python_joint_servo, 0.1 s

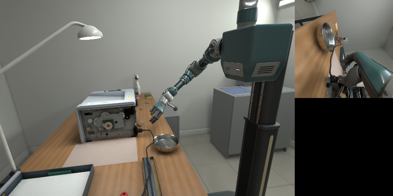R joints -6 67 -33 99 -17 24 15, 450 -248 105, 72 16 -67, 6 96 29, 32, tips 15 23 124, 24 71 126, 6 70 126, -10 40 66, -21 39 59. Torso joints 798. Camera 562 661 530, -9 -95 -28, -99 11 -5
arm.servo_j([-0.105, 1.165, -0.570, 1.722, -0.291, 0.421, 0.256])
arm.gripper.move(0.032)
arm.move_thumb(0.015, 0.023, 0.124)
arm.move_index(0.024, 0.071, 0.126)
arm.move_middle(0.006, 0.070, 0.126)
arm.move_ring(-0.010, 0.040, 0.066)
arm.move_little(-0.021, 0.039, 0.059)
torso.move(0.798)

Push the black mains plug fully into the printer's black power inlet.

arm.servo_j([-0.174, 1.191, -0.519, 1.770, -0.256, 0.408, 0.225])
arm.move_index(0.024, 0.071, 0.125)
arm.move_middle(0.006, 0.071, 0.126)
arm.move_ring(-0.010, 0.040, 0.065)
arm.move_little(-0.021, 0.039, 0.060)
